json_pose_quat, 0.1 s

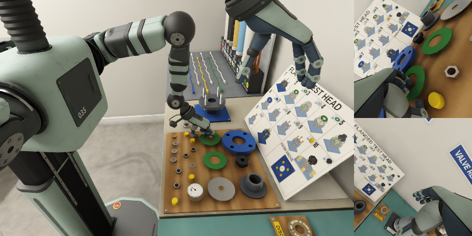R 538 -96 428, 0 0 -100, 100 0 0, 81, tips 13 -10 103, 18 89 104, 3 90 105, -11 90 102. L 432 219 6, 7 -1 -100, -99 13 -7, 21, tips 14 -16 91, 14 -63 91, 5 -36 63, -8 -34 56. Base. Camera 425 -406 573, -12 80 -59, 99 11 -6
{"right": {"position": [0.538, -0.096, 0.428], "rotation": [0.000, -0.707, -0.707, 0.001], "gripper": 0.081, "thumb": [0.013, -0.010, 0.103], "index": [0.018, 0.089, 0.104], "middle": [0.003, 0.090, 0.105], "ring": [-0.011, 0.090, 0.102]}, "left": {"position": [0.432, 0.219, 0.006], "rotation": [0.023, -0.660, 0.750, -0.029], "gripper": 0.021, "thumb": [0.014, -0.016, 0.091], "index": [0.014, -0.063, 0.091], "middle": [0.005, -0.036, 0.063], "ring": [-0.008, -0.034, 0.056]}, "base": [0.000, 0.000, 0.000]}

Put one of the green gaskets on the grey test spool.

{"right": {"position": [0.539, -0.096, 0.427]}, "left": {"rotation": [0.022, -0.660, 0.750, -0.028], "gripper": 0.015, "thumb": [0.014, -0.021, 0.091], "index": [0.014, -0.059, 0.092], "middle": [0.005, -0.036, 0.062], "ring": [-0.008, -0.033, 0.056]}}
